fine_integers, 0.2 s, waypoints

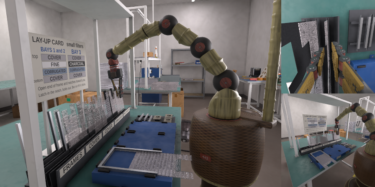R 323 -602 924, -8 11 -99, -61 78 14, 18. Base. Camera 1003 461 1152, -63 -76 -17, -77 64 -2
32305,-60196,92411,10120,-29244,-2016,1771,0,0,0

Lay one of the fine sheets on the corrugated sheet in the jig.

32194,-60086,91961,10125,-29260,-1961,10,-4,-3,0
